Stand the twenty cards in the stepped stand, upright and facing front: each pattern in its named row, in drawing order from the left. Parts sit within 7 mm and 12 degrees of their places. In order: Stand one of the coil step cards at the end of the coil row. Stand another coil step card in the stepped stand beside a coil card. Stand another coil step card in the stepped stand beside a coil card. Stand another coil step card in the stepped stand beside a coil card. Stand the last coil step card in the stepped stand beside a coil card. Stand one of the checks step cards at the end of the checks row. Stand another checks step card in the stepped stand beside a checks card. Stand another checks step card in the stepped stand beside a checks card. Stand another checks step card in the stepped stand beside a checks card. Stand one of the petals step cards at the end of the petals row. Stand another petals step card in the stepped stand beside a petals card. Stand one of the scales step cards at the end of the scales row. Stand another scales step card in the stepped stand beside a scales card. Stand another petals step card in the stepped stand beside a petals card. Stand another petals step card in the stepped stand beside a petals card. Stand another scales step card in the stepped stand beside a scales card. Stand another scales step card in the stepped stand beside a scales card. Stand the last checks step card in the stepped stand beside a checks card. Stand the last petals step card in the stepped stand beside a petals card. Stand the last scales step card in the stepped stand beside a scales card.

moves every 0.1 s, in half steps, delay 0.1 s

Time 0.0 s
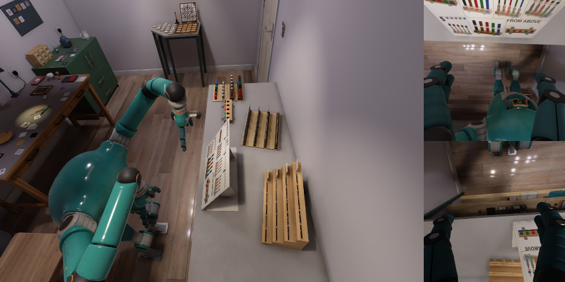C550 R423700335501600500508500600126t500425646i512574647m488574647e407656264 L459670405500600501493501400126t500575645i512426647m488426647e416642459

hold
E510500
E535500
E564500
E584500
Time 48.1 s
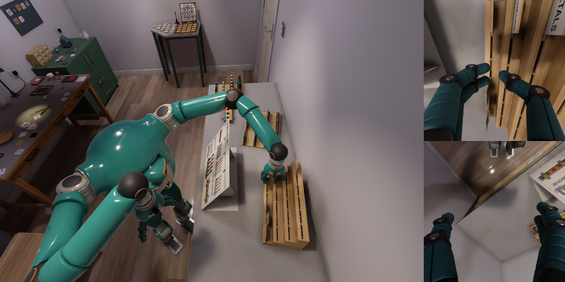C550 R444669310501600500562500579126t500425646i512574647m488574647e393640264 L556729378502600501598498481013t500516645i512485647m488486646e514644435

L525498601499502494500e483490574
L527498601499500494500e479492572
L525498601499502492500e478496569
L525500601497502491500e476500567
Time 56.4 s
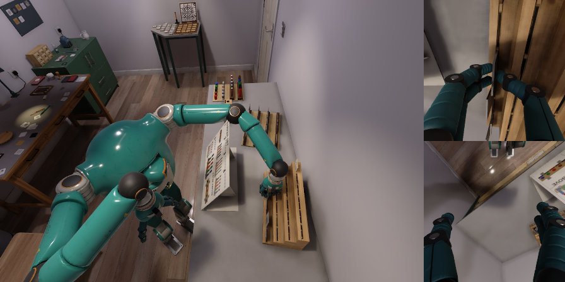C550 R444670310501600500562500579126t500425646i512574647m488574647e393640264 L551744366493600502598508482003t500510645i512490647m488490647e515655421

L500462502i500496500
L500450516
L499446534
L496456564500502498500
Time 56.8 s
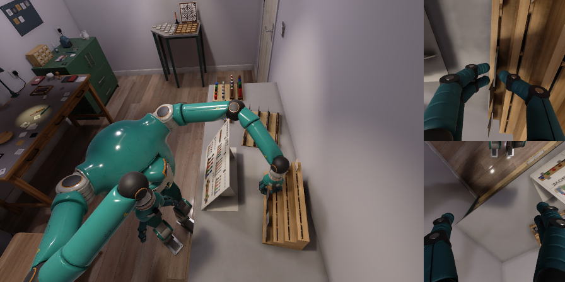C550 R444669310501600500562500579126t500425646i512574647m488574647e393640265 L551737368493600502598507482013t500516646i512485647m488485647e515651424

L494472592e489462587
L494484606499502496500e486470597
L494492610499502496500e479478600
L494496610499502496500
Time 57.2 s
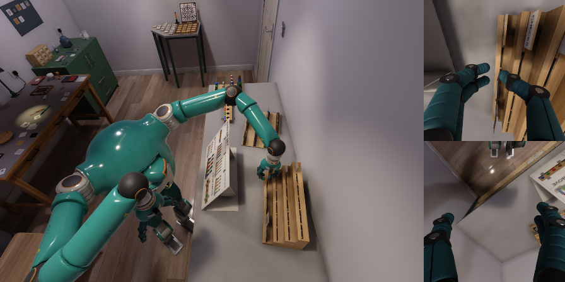C550 R444670310501600500562500579126t500425646i512574647m488574647e393640264 L551729386495600502598505481013t500516646i512485647m488485647e513643441

L494498608499502494500
L494500610499502494500
L494502610499504494500
L494504608499504494500
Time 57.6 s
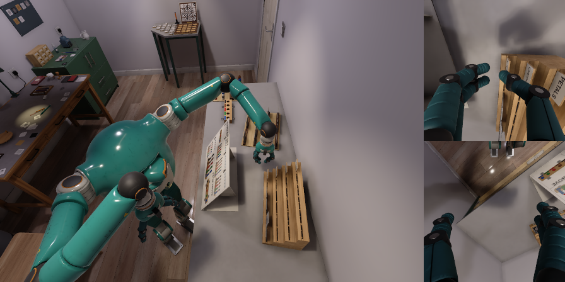C550 R444669310501600500562500579126t500425646i512574647m488574647e393640264 L550729410500600500598500479014t500516646i512485647m488485647e505641463

L494504608499502494500
L494504608499502494500
L494504608499502494500
L494504610499502496500
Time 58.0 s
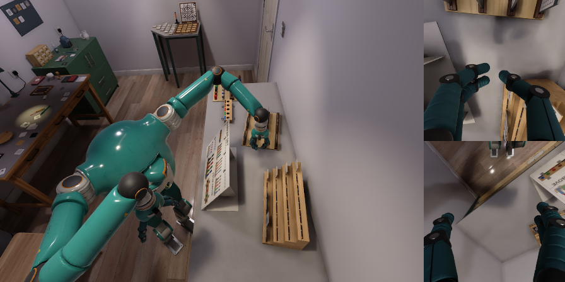C550 R444669310501600500562500579126t500425646i512574647m488574647e393640264 L548729434505600499597495477014t500516646i512485647m488485647e494642481

L494508608501502496500
L495518600501502496500
L497526590499502496500
L497530562
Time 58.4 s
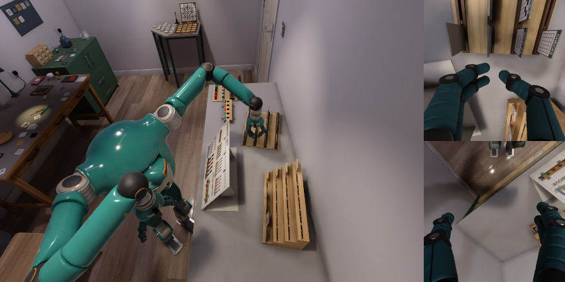C550 R444669310501600500562500579126t500425646i512574647m488574647e393640264 L547731457508600498597491476014t500516646i512485647m488485647e483643492

L500530530
L501520508
hold
hold
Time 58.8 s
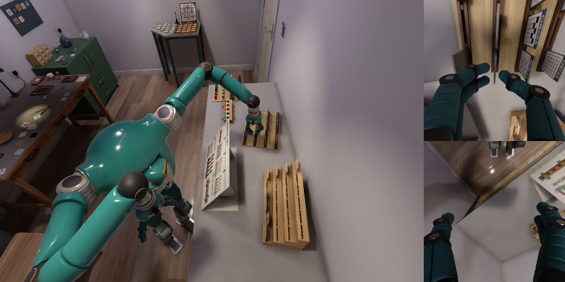C550 R444669310501600500562500579126t500425646i512574647m488574647e393640264 L547737466509600497596491475014t500516646i512485647m488485647e481643493

hold
L502518498500500498500
L503534496t500495500i500505500m500505500
L504534499i500506500
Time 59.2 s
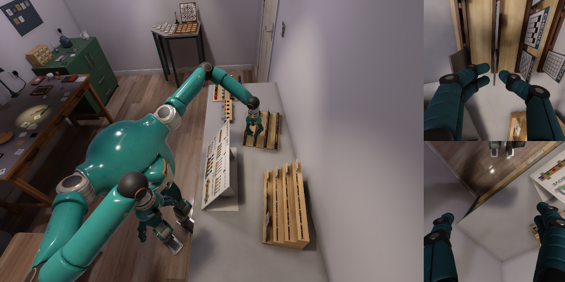C550 R444669310501600500562500579126t500425646i512574647m488574647e393640264 L547740465510599498596490475013t500516646i512485647m488485647e481644493

L504526499t500495500i500506500m500506500
L502514500t500495500i500506500m500506500
Lt500495500i500506500m500506500
L500500500t500499499i500502499m500501499
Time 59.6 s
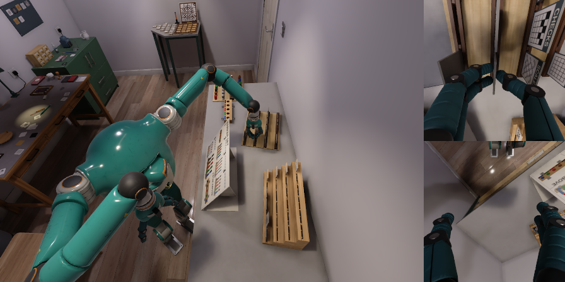C550 R444669310501600500562500579126t500425646i512574647m488574647e393640264 L548744465510599498596490475001t500510646i512491647m488492647e485644491

Lt500489494i500509495m500508495
L500498500t500478487i500517491m500516491
L498484500t500472482i500522488m500522488
L498466498
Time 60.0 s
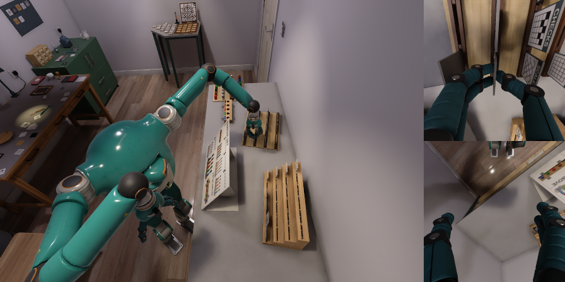C550 R444669310501600500562500579126t500425646i512574647m488574647e393640264 L548744465510599498596490475000t500508645i512493646m488493646e484644491

L499448490i500522488
L502438474500498500500t500474484
L506446444502498502500
L508460416501498504500
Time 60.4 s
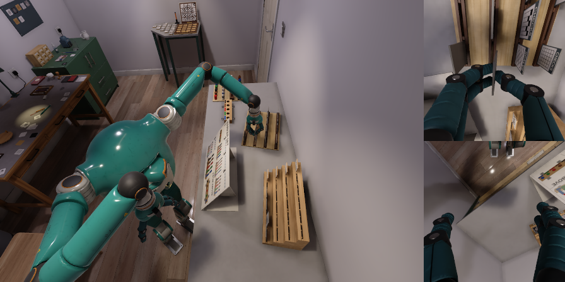C550 R444669310501600500562500579126t500425646i512574647m488574647e393640264 L548733461510599498597490476000t500507644i512493646m488493646e481643493

L511470397501498504500
L512476393501498504500
L512478393501498506500
L512478393499498506500e554492435
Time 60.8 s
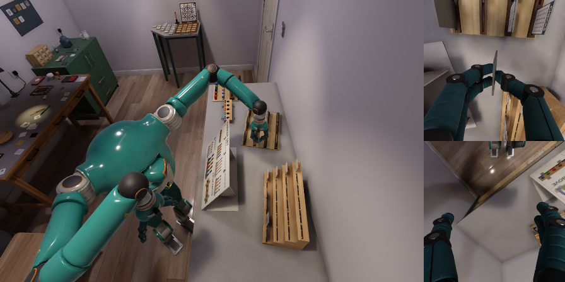C550 R444669310501600500562500579126t500425646i512574647m488574647e393640264 L550726439507600499597493477000t500507644i512493646m488493646e490643486

L512480391499498506500e555490427
L512480393501496506500e550490425
L510486392501496506500e549496418
L514482391501498504500e543496413
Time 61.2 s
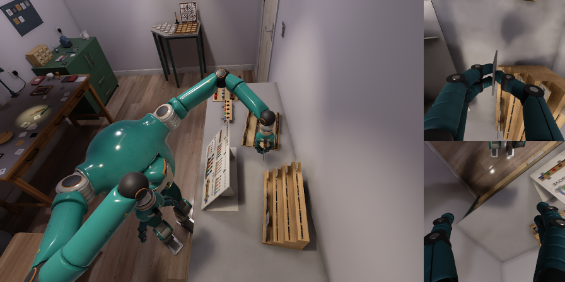C550 R444670310500600500562500579126t500425646i512574647m488574647e393640264 L552722415502600500598498480000t500507644i512493646m488493646e501641470

L512486393501498504500e540500409
L510496392499498506500e537506404
L511514401499498504500
L511532413500498502500
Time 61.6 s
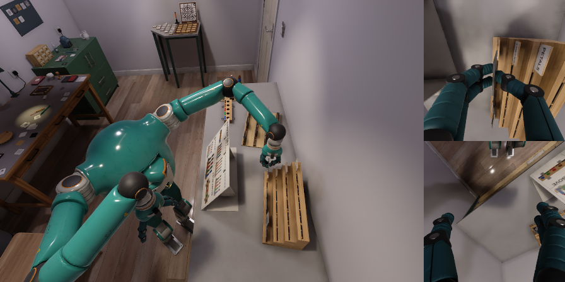C550 R444669310501600500562500579126t500425646i512574647m488574647e393640264 L555720392498600501598502481000t500507644i512493646m488493646e510641451

L506554444
L504566474
L503560494
L502544500
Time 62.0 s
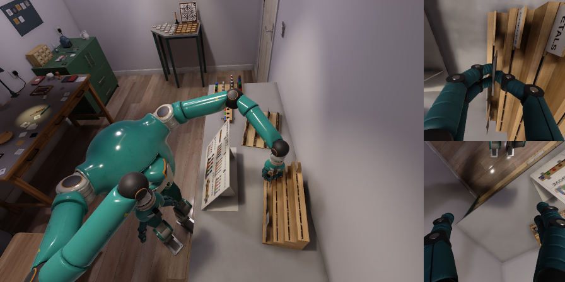C550 R444669310501600500562500579126t500425646i512574647m488574647e393640264 L556732381497600501598503482000t500507644i512493646m488493646e514647437

L500524500
hold
hold
hold
L494504501504500503500
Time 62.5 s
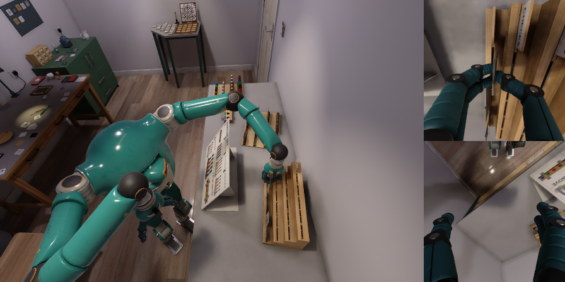C550 R444669310501600500562500579126t500425646i512574647m488574647e393640264 L556737381497600501598503482000t500507644i512493646m488493646e515650436

L490510502505500505500
L491514503503500505500
L495516503
L498518502
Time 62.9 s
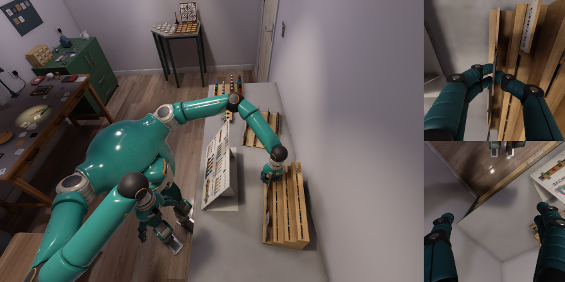C550 R444669310501600500562500579126t500425646i512574647m488574647e393640264 L554738382495600503598505482000t500507644i512493646m488493646e515651435

L500518500
L500518498
L500516498
L502510502
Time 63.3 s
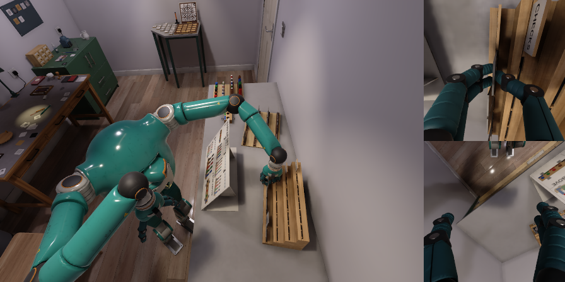C550 R444669310501600500562500579126t500425646i512574647m488574647e393640264 L554742382495600503598506482000t500507644i512493646m488493646e515653434

L502504502
hold
hold
Lt500487493i500512494m500511495
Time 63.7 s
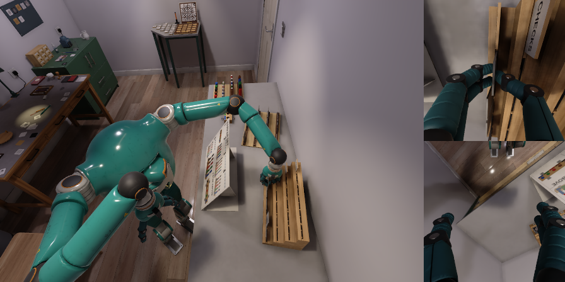C550 R444669310501600500562500579126t500425646i512574647m488574647e393640264 L554744382495600503598506482000t500507644i512493646m488493646e515654434

L500502500t500499500i500501500m500501500
Lt500501500i500499500m500499500
Lt500502500i500497500m500497500
L500498500t500503499i500496499m500496499
L500492500t500505500i500494500m500495500
L500476500t500506500m500495500
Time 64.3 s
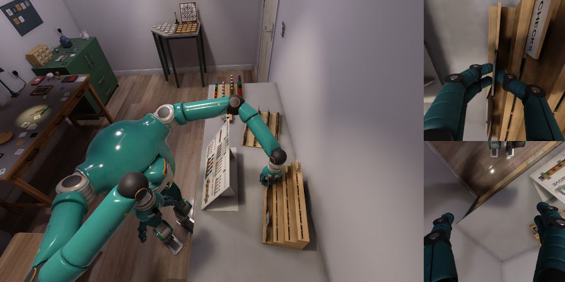C550 R444669310501600500562500579126t500425646i512574647m488574647e393640264 L554744382495600503598506482003t500510645i512490646m488490646e515654434

L497464504t500504501m500496501
L498452514
L495446532t500501501
L491456561500502498500e483462562
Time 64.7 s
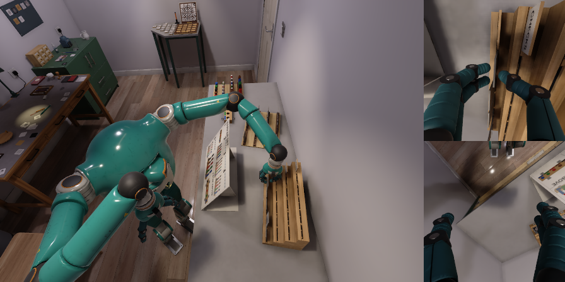C550 R444669310501600500562500579126t500425646i512574647m488574647e393640264 L554737383495600503598505482013t500515645i512486647m488486646e515650437

L487472589498502498500
L487484603498502498500
L486490605
L484494605498502498500
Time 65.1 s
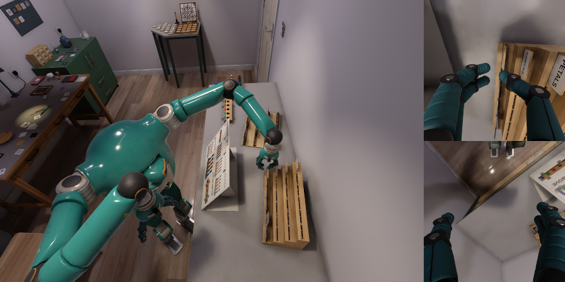C550 R444669310501600500562500579126t500425646i512574647m488574647e393640264 L552729401497600502598503481013t500516646i512486647m488485646e510644454

L486498607499502496500
L486498607499502496500
L484500607499502496500
L484502607499502496500
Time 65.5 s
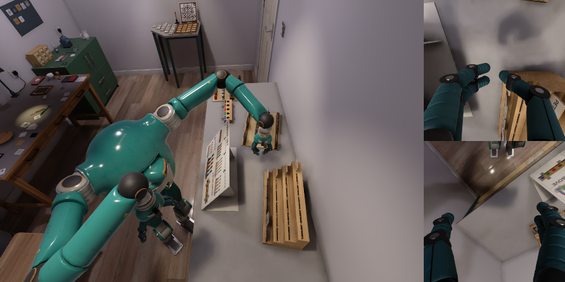C550 R444669310501600500562500579126t500425646i512574647m488574647e393640264 L549728424500600501598500479013t500516646i512486647m488485646e500642473

L486502607499502496500
L486500607501502496500
L486500607501502496500
L486500605499502494500
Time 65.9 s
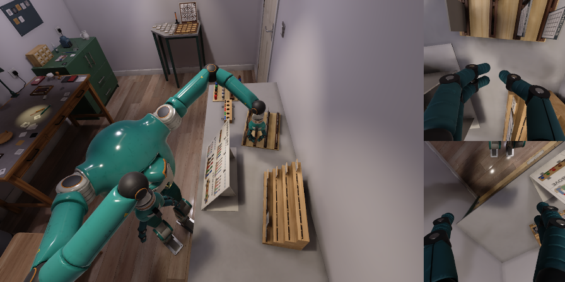C550 R444669310501600500562500579126t500425646i512574647m488574647e393640264 L546728447503600500597497478013t500516646i512486647m488485646e487642488

L484500607499502494500e437506545
L484500607499502496500e441510540
L486502605499502496500
L486504605
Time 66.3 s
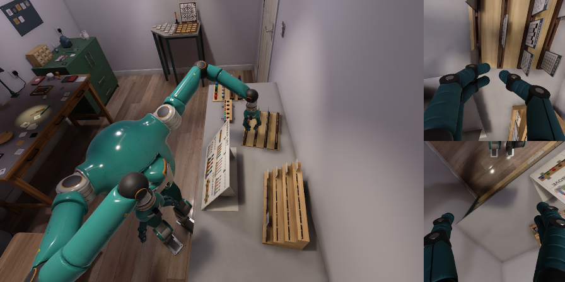C550 R444669310501600500562500579126t500425646i512574647m488574647e393640264 L543728471507600499597493476013t500516646i512486647m488485646e473643498

L486510605500500498500
L488520597499500496500
L489530585e482512510
L493534558500502498500
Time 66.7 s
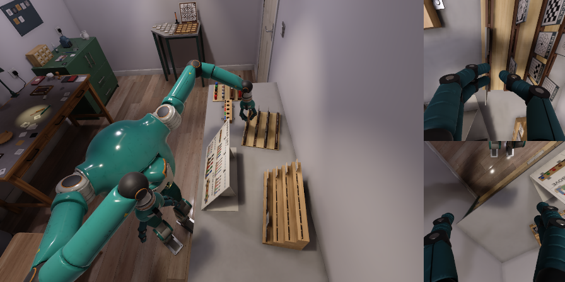C550 R444670310501600500562500579126t500425646i512574647m488574647e393640264 L540731493510600497597490476013t500516646i512486647m488485646e465644502

L498532528
L499518508
hold
L500500500
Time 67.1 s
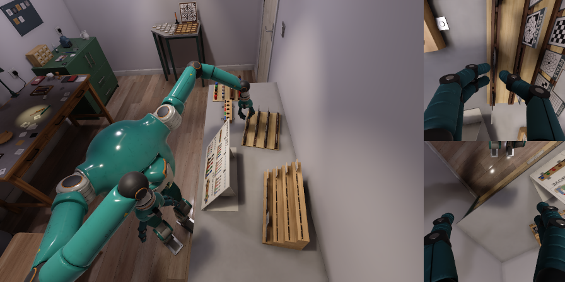C550 R444669310501600500562500579126t500425646i512574647m488574647e393640264 L539737501510599497596489475013t500516646i512485647m488485646e465646503

hold
L500504500
L500518498500498500500
L502534498t500495500i500504500m500504500
